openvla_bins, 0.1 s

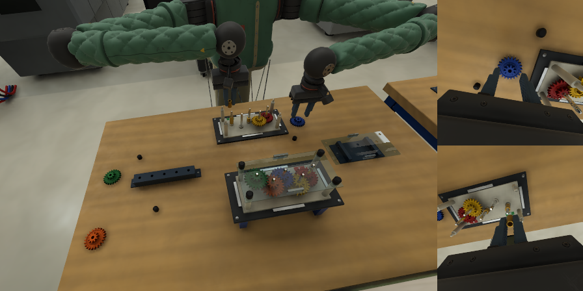R 39 -155 692, 5 61 79, -99 15 -5, 13. L 316 -123 758, 5 61 79, -99 10 -1, 41. Camera 587, -5 -61 -79

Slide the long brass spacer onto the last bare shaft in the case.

136 132 130 128 128 128 0 128 128 128 128 128 128 95
